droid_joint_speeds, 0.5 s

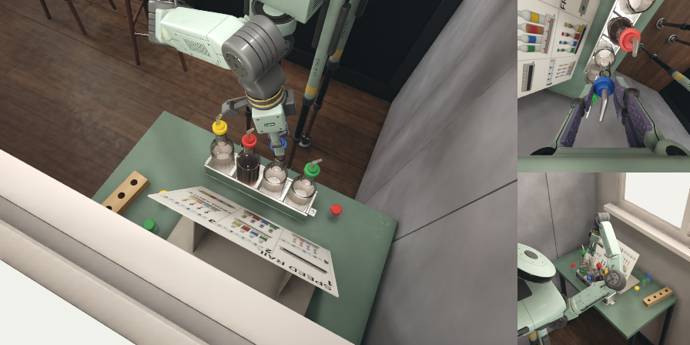R joints 26 117 -63 87 -50 105 134, 604 238 304, -14 21 -97, -83 -56 0, 33. Torso joints 574. Base. Camera 932 362 847, -40 -20 -90, -54 84 5

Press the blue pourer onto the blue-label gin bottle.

[0.00, -0.03, -0.02, 0.08, -0.01, -0.05, 0.00, 1.00, 0.000, 0.000, 0.000, 0.000]
